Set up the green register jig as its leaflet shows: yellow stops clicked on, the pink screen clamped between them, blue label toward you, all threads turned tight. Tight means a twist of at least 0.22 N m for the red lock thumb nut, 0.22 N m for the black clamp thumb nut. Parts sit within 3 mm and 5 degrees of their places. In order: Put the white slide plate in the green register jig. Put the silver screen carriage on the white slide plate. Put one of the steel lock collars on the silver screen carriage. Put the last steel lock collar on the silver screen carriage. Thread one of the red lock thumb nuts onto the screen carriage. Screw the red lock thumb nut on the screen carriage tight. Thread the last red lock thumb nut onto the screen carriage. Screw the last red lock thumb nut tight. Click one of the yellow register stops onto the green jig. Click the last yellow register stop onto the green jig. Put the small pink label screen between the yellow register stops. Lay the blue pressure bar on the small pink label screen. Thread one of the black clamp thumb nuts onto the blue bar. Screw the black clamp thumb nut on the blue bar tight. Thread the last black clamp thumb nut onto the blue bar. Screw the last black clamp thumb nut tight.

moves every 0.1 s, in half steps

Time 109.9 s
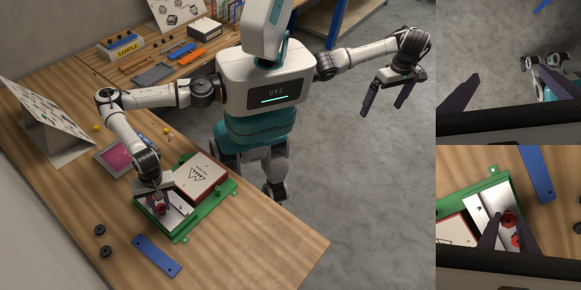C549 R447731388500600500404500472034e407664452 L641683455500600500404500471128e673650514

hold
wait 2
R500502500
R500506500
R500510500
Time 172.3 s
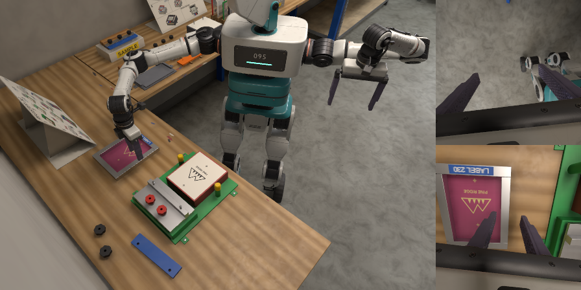C549 R413738455501600501568500426052e413677529 L616683463500600500403500524128e674650497

R482536502500478502500
R494514500
hold
hold
hold
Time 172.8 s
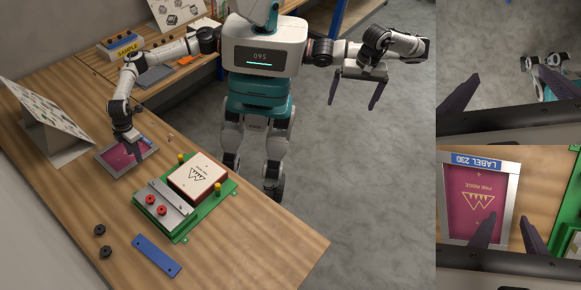C549 R411741455500600501572500431052e413678530 L616683463500600500403500524128e674650497

hold
R500500500500484500486
R500502500500468500500
R500504500500462500500
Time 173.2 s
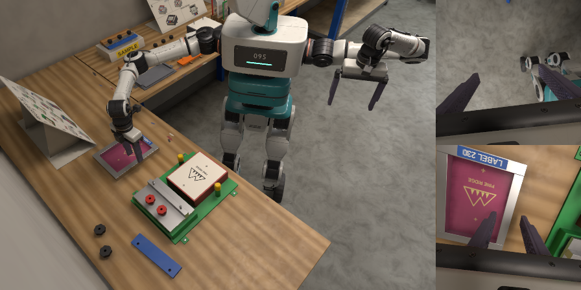C549 R411741455500600500582500443052e413678530 L616683463500600500403500524128e674650497

R500504500500462500500
R500502500500462500500
R500502500500462500500
R500502500500464500500
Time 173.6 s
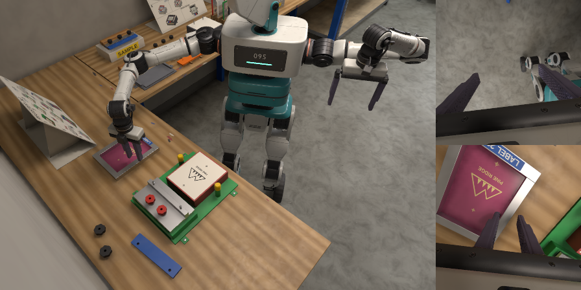C549 R411742455500600500595500469038e413678530 L616683463500600500403500524128e674650497

R500502500500464500500
R500502500500464500500
R500502500500464500500
R500504500500462500500
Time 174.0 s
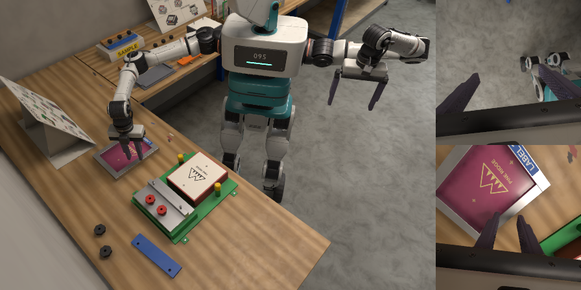C549 R411742455500600500600500493038e413678530 L616683463500600500403500524128e674650497

R500504502500462500500
R500502502500464500500
R500502500500464500500
R500502500500464500500
